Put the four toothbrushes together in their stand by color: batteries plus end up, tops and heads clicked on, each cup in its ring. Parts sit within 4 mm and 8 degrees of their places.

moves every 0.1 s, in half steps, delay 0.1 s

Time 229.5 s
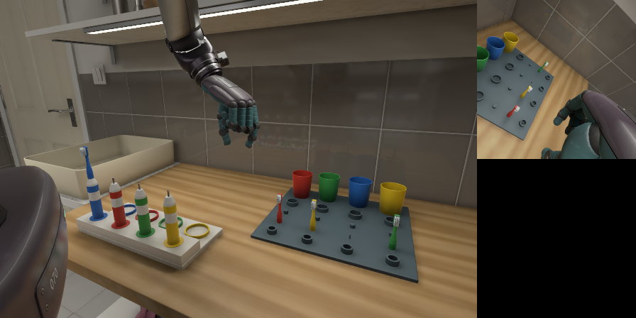C517 R499535391499600500587501450023t515521625i515573625m506544574r490540566l479539560e478435330

R598596515
R578606510
R552602505
R528590501
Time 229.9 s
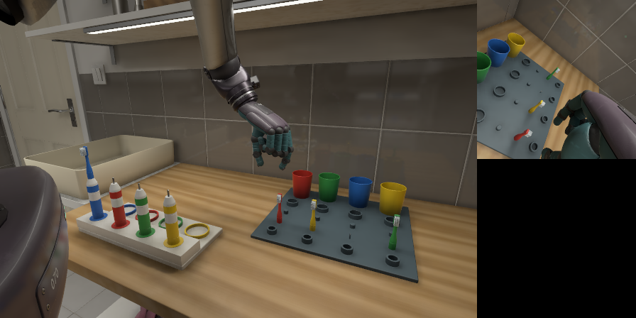C517 R515551394499600500587501450023t515521625i515573625m506544574r490540566l479539560e486446336

R513564501
R503536499
hold
hold
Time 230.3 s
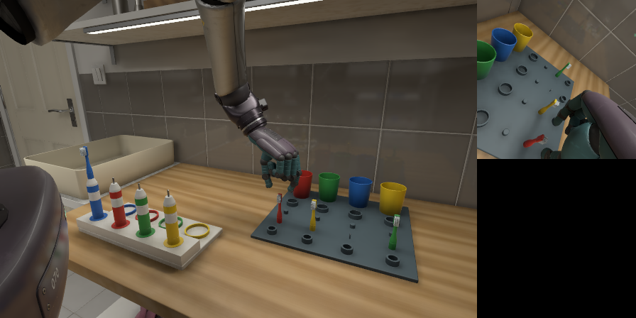C517 R518561394499600500587501450023t515521625i515573625m506544574r490540566l479539560e488451338

hold
hold
R499500497500502500500t500506499i500496499
Rt502525493i503478494m500500498r500500498l500501498
R499498497t501509498i501492499m500500499r501500500l500500499
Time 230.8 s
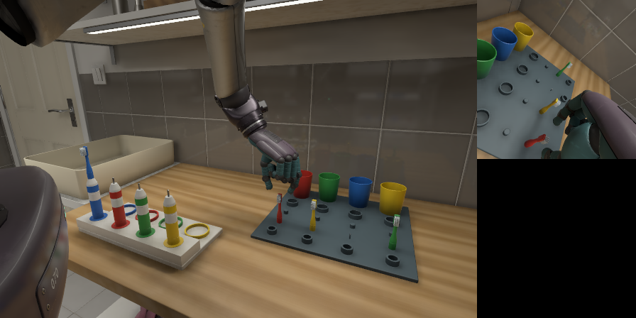C517 R518561394500600500586501449011t515528623i516566624m506544574r490540566l479539559e488451339

Rt503525491i503477492m500500498r500500498l500501498
R499506497t499487504i498512504m500500501r500500501l500500501
R501520498
R501534498i498515504
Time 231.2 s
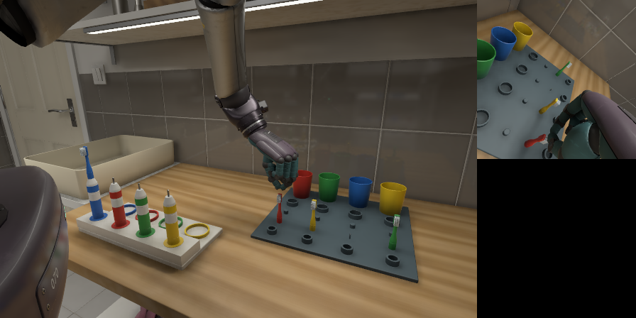C517 R518562394500600500586501449001t516536622i516560623m506544573r490540565l478539559e488452339

R501540498498502499500
R501534498t500498500
hold
hold
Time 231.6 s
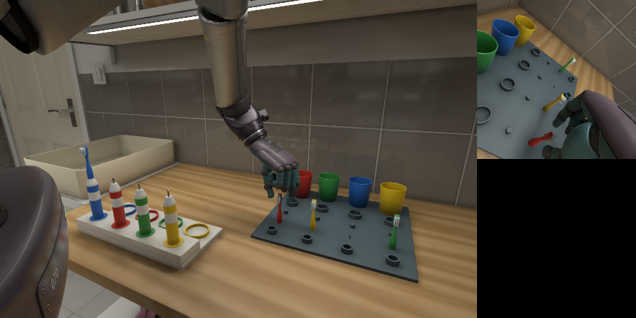C517 R518568394500600499586500448017t515524625i515569625m506544574r490540566l478539559e489456341

R499502497
hold
hold
hold
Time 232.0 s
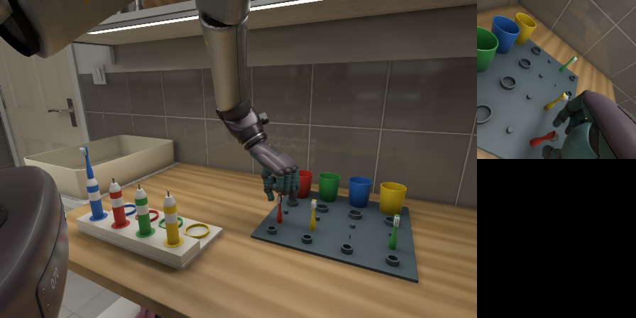C517 R518568394500600499586500448017t515524624i515569625m506544574r490540566l478539559e489457342

Rt500506500i500495500
hold
Ri500495500
Rt500505500i500495500
Rt500504500i500495500
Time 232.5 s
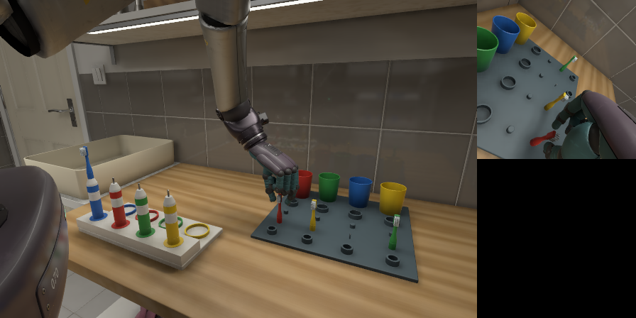C517 R518568394500600499586500448009t515530624i515564625m506544574r490540566l478539559e489457342

Rt500504500i501495500
Rt500505500i501495500
Rt500505500i501495500
Rt500505500i500495500
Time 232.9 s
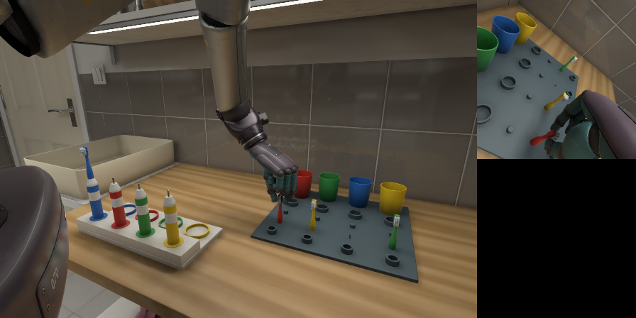C517 R518568394500600499586500448001t515535625i516558626m506544574r490540566l478539559e489457342

Rt500501499i500498499
Rt501507497i501493497m500500499r500500499l501500499
Rt501512495i502488495m500500497r500500497l501500497
Rt501516494i502486494
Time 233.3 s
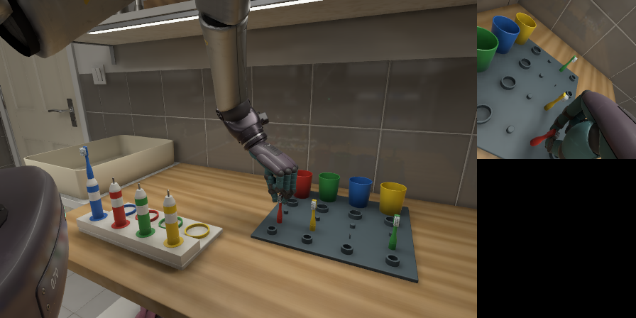C517 R518568394500600499586500448000t515537624i516556625m506544573r490540565l479539559e489457342

Rt501515495i502486495m500500497r500500497
Rm500500497r500500497l501500498
Rm500500497l501500498
Rt501511496i502488495m500500497r500500497l500500498
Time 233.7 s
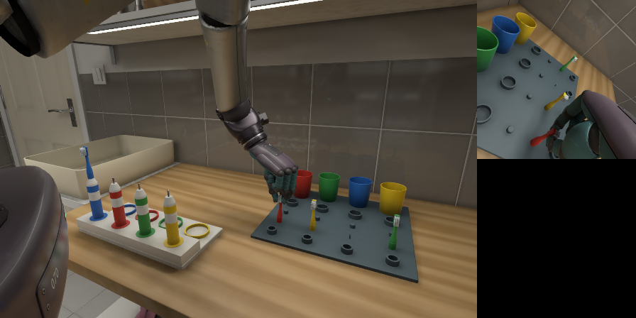C517 R518568394500600499586500448000t515538624i516556625m506544569r490540561l479539556e489457342

Rt501506498i501493497m500500497r500500497l500500498
Ri501493498m500500497l500500498
Ri501494498m500500497r500501498l500501498
Rm500500497
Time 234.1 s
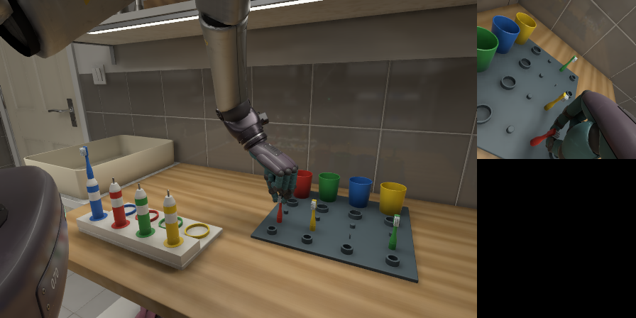C517 R518568394500600499586500448000t515537624i516556625m507544565r490540558l479540553e489457342

R499492497t501512496i502488495m500500499l500501499
R499482497t502518494i503483493r499502499l500501499
R499468497t502518493i503483493m500501499
R499454497l500501499
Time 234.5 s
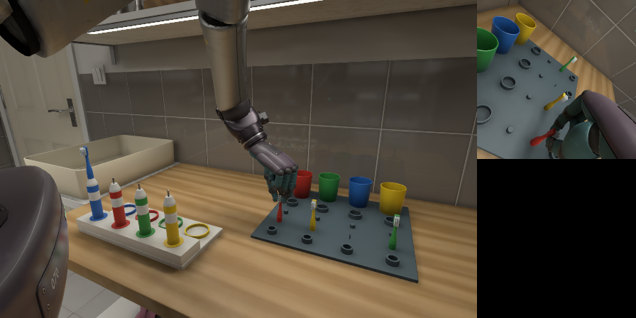C517 R518567394500600499586500448000t515538624i516556625m507544564r490542557l478541552e489455341

R493436495i503483493r500501499
R483416488
R468398479
R448388469
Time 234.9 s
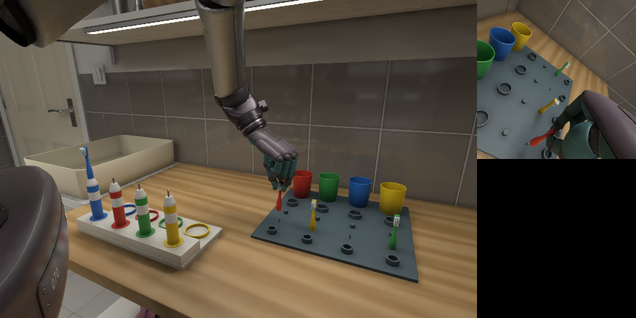C517 R516555393500600500586500448000t515538624i516556625m507545563r490543556l478542551e487447336

R431390459
R415398450t502519492i504480491
R402408444498500499500t502523490i504476489e441420446
R393418440t503526488i505473486e436426448
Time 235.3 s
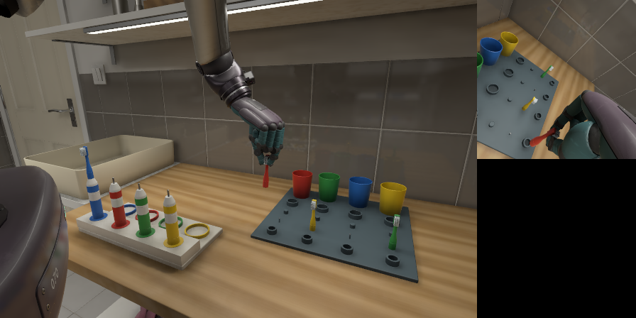C517 R505540388500600500586500449000t515538624i516556625m507545563r490543556l478542551e479434327

R387430440497500501500t504530485i506470483e434434451
R380440439496500500500t505533482i506467480e438444453
R377450442t506536480i507464477
R371458446
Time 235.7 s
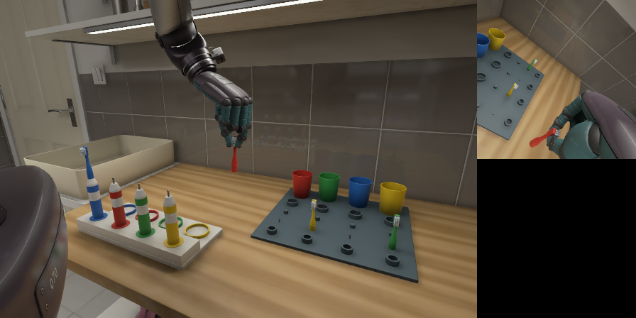C517 R487528378500600499586499449000t514539623i517555625m507545563r490543556l478542551e469424319

R367466450497500501500
R361476459496500500500
R359486473
R356494489496498500500
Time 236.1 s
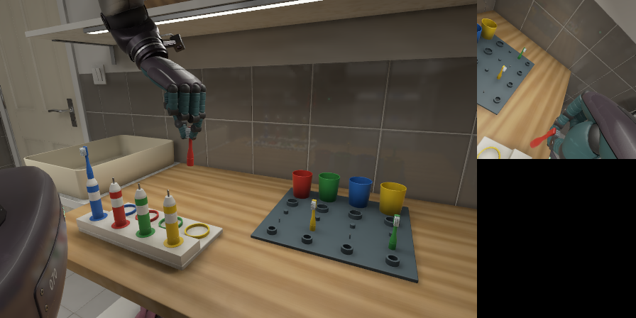C517 R466523371501600497586498449000t514539623i516555625m507545563r490543556l478542551e461420317

R357496512496498500500
R361498533
R371500551496500500500
R386502561t506530485i506470483m500500499r500501499
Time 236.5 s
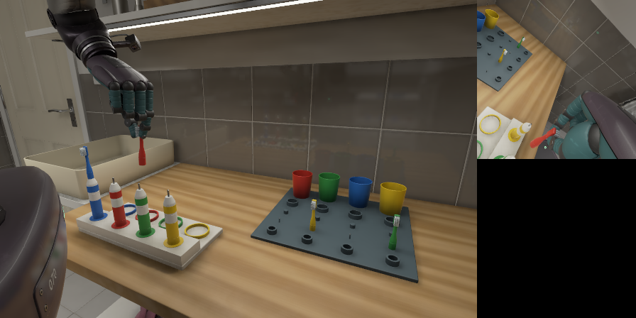C517 R444522374501600495586496450000t514539623i516555625m507545563r490543556l478542551e456424328

R406508561497500501500t505523490i504477488l500501499
R429514552497500501500t505518493i503481492
R452520536t505516494i503483493
R474528519l500499500
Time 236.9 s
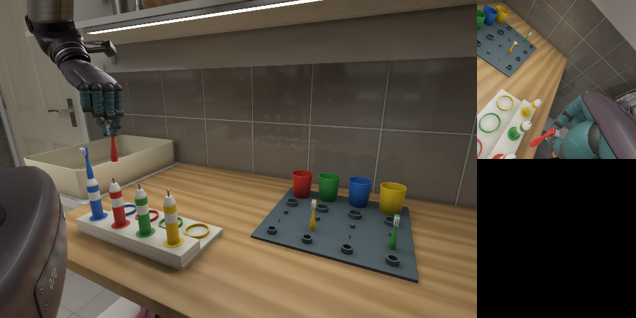C517 R429524383501600493586495449000t515539624i521555625m507545562r490544555l478543550e452432340

R489528506i498482492
hold
hold
hold
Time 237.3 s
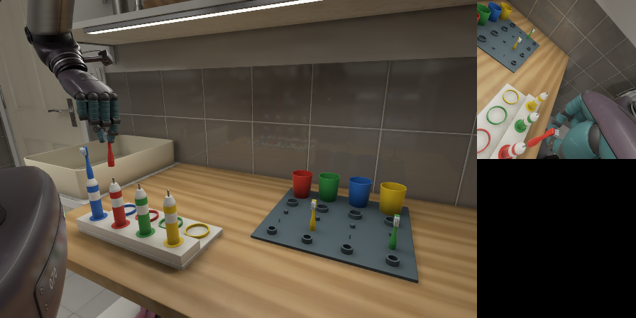C517 R427528385501600493586495449000t515538624i521555625m507545562r490544555l477542550e451434343

Rt505517494
hold
hold
R499500497500502500500t506517493
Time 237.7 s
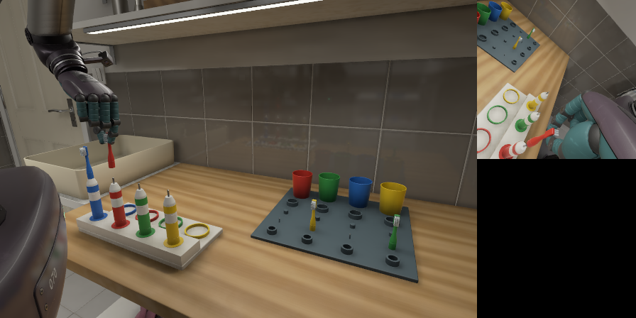C517 R426528385501600493586495449000t516538624i521555625m507545562r490544555l477542550e451434343

R499500497500506500500
R499500497498508499500
R499500497498510499500
R499502497498510499500
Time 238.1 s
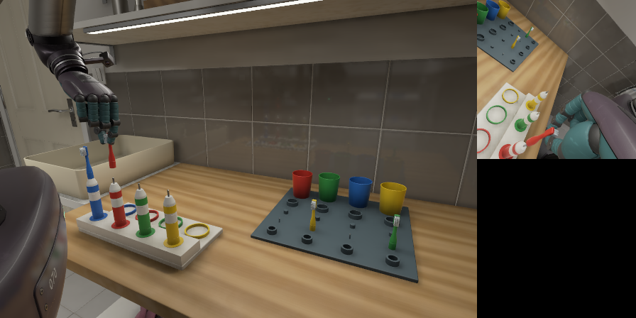C517 R426528385501600492584495446000t518538624i521555625m507545562r490544555l477542550e451434344

R501502498498512499500
R499502497498512499500
R499502497498514499500
R499502497498514499500
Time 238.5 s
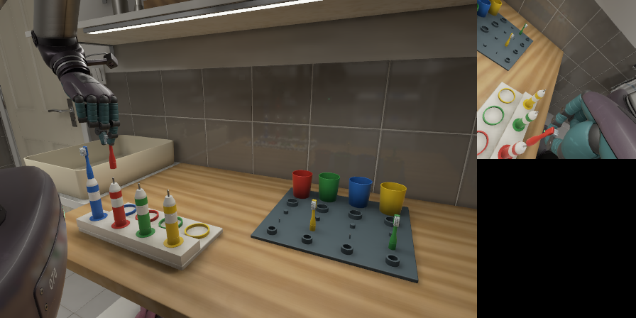C517 R426529385501600491580494441000t518538624i521555625m507545562r490544555l477542550e451436345

R499502497498514499500
R499502497498514499500
R499504497498514499500t505517493
R499504497498514499500
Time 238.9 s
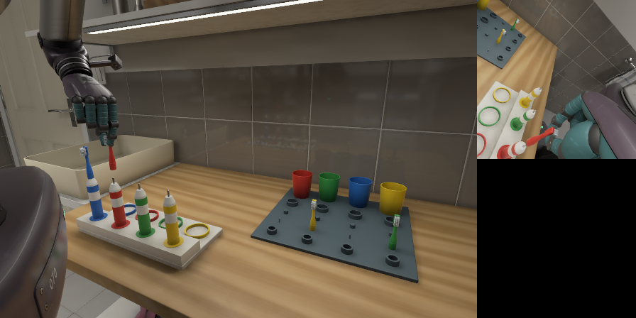C517 R426529385501599490575493435000t518538624i521555625m507545562r490544555l477542550e451437346

R499504497498512499500
R499504497498512499500
R499506497498512499500
R499510497498512499500
